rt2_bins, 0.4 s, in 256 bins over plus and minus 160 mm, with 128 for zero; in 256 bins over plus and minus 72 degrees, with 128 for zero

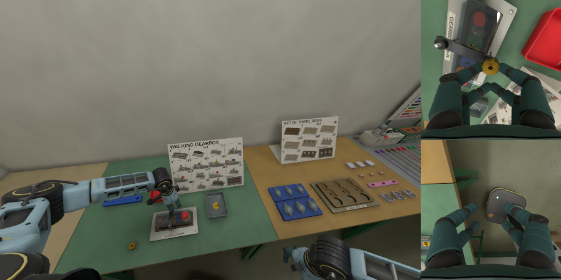R 262 -255 128, -1 0 -100, -95 -32 1, 41, tips 19 -29 131, 19 28 131, -19 28 131, -19 -29 131. L 411 253 94, 4 -4 -100, 74 67 0, 22, tips 19 18 130, 19 -19 131, -19 -5 126, -19 5 126. Base. Camera 137 16 779, 74 15 -66, 20 -98 0

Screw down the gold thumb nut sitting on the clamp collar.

0 128 128 128 128 128 128 160 128 128 128 128 128 128 128 128 128 128 128 128 116 127 128 129 129 43 239 128 128 129 128 127 129 128 127 128 128 129 128 128 128 128
